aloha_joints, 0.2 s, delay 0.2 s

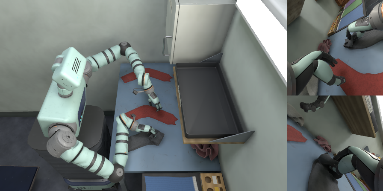R joints 57 28 -65 116 35 -147 144, 519 -78 35, 55 -20 -81, 75 -29 59, 1, tips 13 35 103, 18 49 104, 3 48 104. L joints 90 63 -73 113 87 -62 50, 530 86 92, 0 0 -100, -72 69 0, 43, tips 13 -12 105, 17 -67 105, 3 -67 105. Torso joints 166. Base. Camera 485 -621 1072, -2 63 -77, 100 0 -2
[1.565, 1.093, -1.276, 1.978, 1.517, -1.075, 0.881, 0.53, 0.013, -0.012, 0.105, 0.017, -0.067, 0.105, 0.003, -0.067, 0.105, 0.996, 0.482, -1.137, 2.031, 0.605, -2.568, 2.515, 0.01, 0.013, 0.035, 0.103, 0.018, 0.049, 0.104, 0.003, 0.048, 0.104, 0.166, 0.000, 0.000, 0.000]

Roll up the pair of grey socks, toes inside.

[1.565, 1.093, -1.276, 1.978, 1.517, -1.075, 0.882, 0.54, 0.013, -0.012, 0.105, 0.017, -0.067, 0.105, 0.003, -0.067, 0.105, 1.009, 0.494, -0.923, 2.022, 0.835, -2.521, 2.384, 0.00, 0.018, 0.065, 0.085, 0.017, 0.029, 0.094, 0.004, 0.038, 0.099, 0.166, 0.000, 0.000, 0.000]
